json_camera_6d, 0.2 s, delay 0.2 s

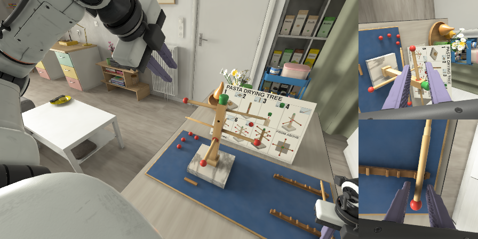R 464 382 483, 18 85 49, 85 12 -52, 32. L -27 -132 440, 35 21 91, 34 -94 9, 30. Base. Head 45 36. Camera 624, 0 -81 -59
{"right": {"position": [0.464, 0.382, 0.483], "rotation": [0.499, -0.512, 0.699, 0.847, 0.118, -0.518], "gripper": 0.032}, "left": {"position": [-0.027, -0.132, 0.440], "rotation": [-0.874, -0.282, 0.396, 0.342, -0.935, 0.090], "gripper": 0.030}, "base": [0.000, 0.000, 0.000], "head": [0.787, 0.627]}

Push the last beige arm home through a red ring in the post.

{"right": {"position": [0.464, 0.382, 0.483], "rotation": [0.499, -0.512, 0.699, 0.847, 0.119, -0.518], "gripper": 0.000}, "left": {"position": [-0.028, -0.132, 0.440], "rotation": [-0.874, -0.282, 0.396, 0.342, -0.935, 0.090], "gripper": 0.030}, "base": [0.000, 0.000, 0.000], "head": [0.788, 0.629]}
